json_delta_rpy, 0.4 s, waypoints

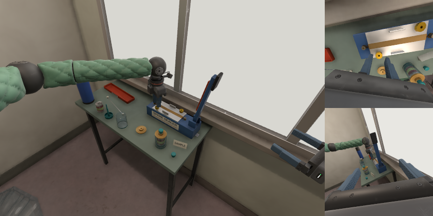R 654 -392 991, 59 80 -7, 80 -59 -5, 110. L 871 122 822, 0 0 -100, -65 -76 0, 33. Camera 198 -157 1408, 71 26 -65, 36 -93 1

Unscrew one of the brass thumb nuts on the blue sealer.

{"right": {"position": {"x": 0.3, "y": 0.0, "z": 0.3}, "rotation": {"roll": -0.1, "pitch": 0.0, "yaw": 0.0}}, "left": {"position": {"x": 1.2, "y": -0.2, "z": -26.5}, "rotation": {"roll": -0.1, "pitch": -0.5, "yaw": 0.6}}}
